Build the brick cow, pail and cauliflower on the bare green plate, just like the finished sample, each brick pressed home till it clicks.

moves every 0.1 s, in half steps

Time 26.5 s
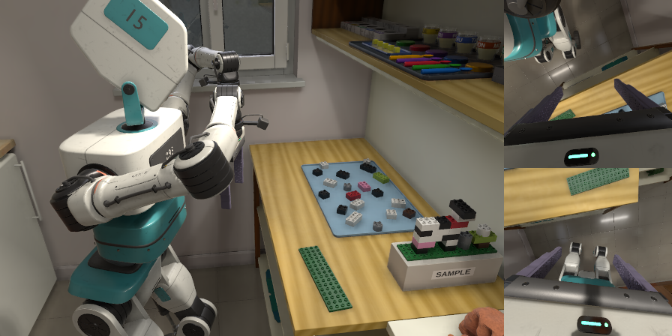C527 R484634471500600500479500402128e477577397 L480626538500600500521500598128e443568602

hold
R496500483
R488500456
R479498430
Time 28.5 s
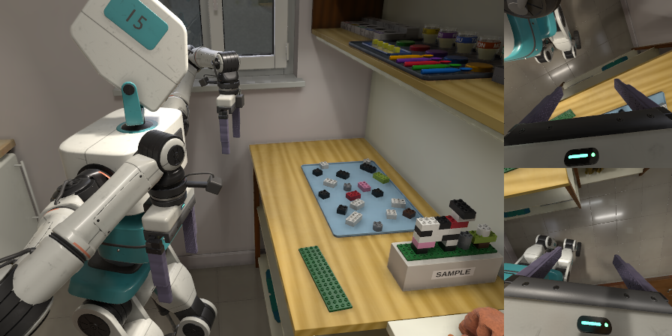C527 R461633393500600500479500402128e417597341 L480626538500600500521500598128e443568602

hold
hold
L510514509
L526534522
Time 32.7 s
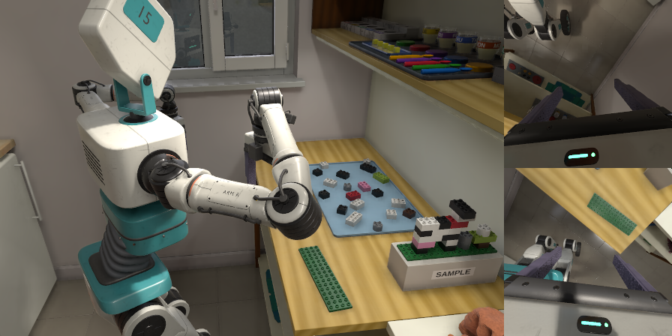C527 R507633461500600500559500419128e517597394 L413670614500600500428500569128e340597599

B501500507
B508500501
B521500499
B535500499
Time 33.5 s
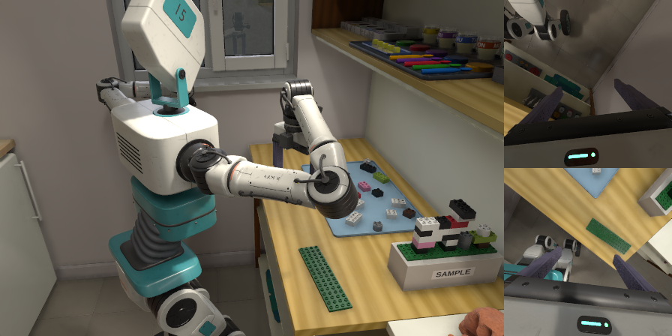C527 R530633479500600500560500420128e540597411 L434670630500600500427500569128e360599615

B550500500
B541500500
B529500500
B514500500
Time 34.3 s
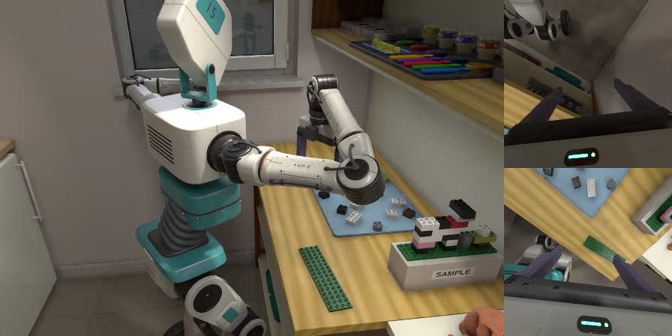C527 R544633488500600500558500418128e554597420 L452670642500600500429500570128e379599628

B501500469
R499500498 B501500462
L502500499 B500500456
B500500450
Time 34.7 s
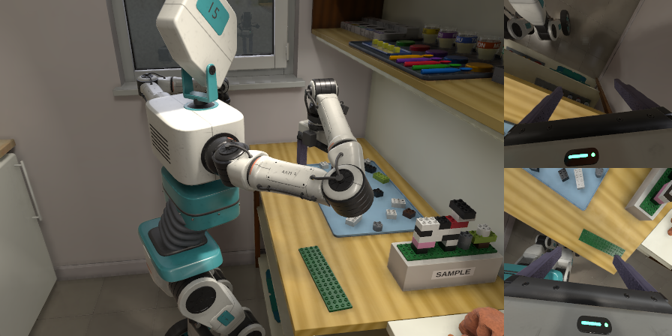C527 R542633477500600500548500412128e543597408 L468670640500600500437500578128e393600635

B500500444
R502500499 B500500439
L503500500 B500500434
B500500429
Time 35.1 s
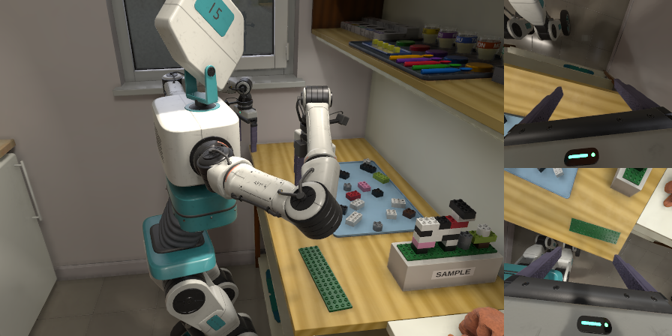C527 R534633459500600500531500405128e523597392 L493670634500600500453500588128e419601643

B500500426
B500500424
B500500422
B500500420
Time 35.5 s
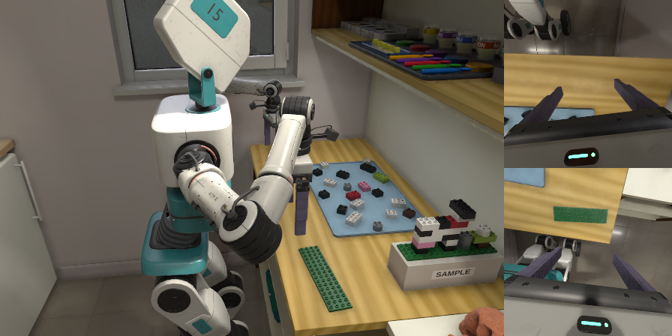C527 R521633439500600500507500400128e493597377 L522670619500600500475500597128e452602645

B500500419
R498500499 B500500419
B500500420
B500500422
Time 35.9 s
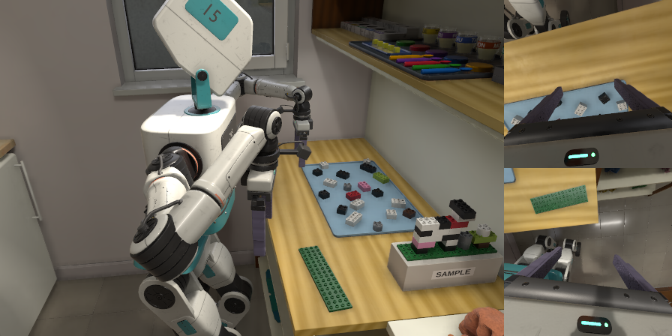C527 R501633423500600500482500402128e459597369 L548670596500600500501500600128e487602639

B500500424
B500500427
B500500431
B500500435
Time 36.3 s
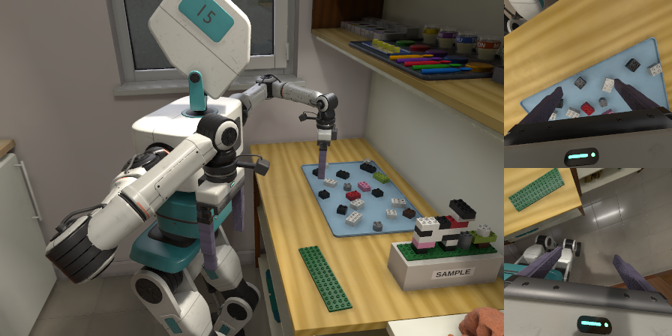C527 R480633412500600500460500408128e427597370 L565670570500600500523500597128e516602627

B500500439
R502500500 L500500500 B500500445
B500500451
B500500457
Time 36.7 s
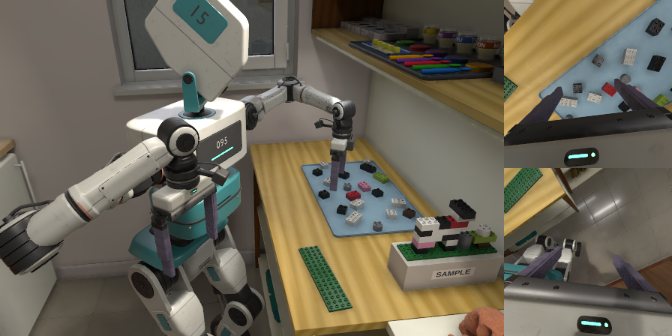C527 R463633408500600500445500417128e403597375 L575670549500600501540500592128e535601613

L500500500 B500500464
B500500471
B500500478
L500500500 B500500486
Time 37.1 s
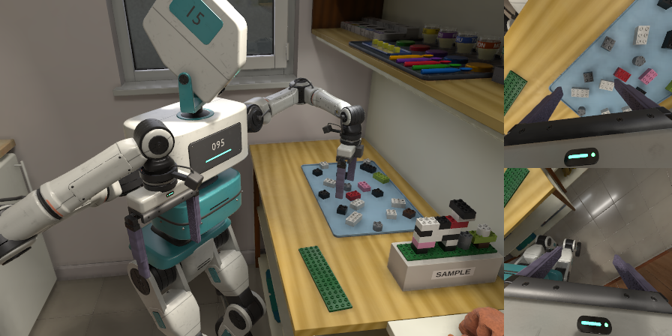C527 R454633406500600500437500422128e391597380 L578670536500600500549500587128e545600604

R502500501 L500500502 B500500494
hold
hold
hold
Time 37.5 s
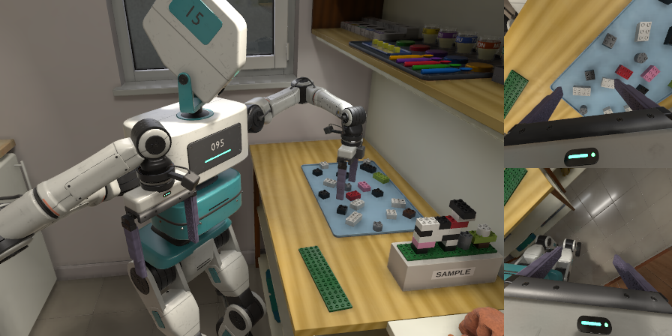C527 R453633406500600500436500423128e390597380 L578670535500600500549500587128e546599603

hold
hold
L502500501
L506498507502498499500
L509496512502496499500e497496503
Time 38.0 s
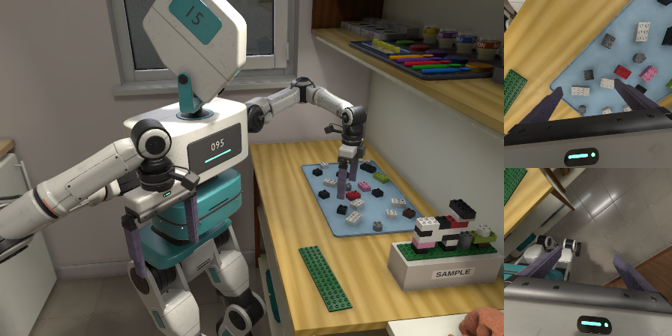C527 R453633406500600500436500423128e390597380 L579669536500600501549499587128e546599603

L513494517501494498500e493490504
L518492522503492497500e493494506
L522492527503490497500e491490506
L524492535503488497500e488490509
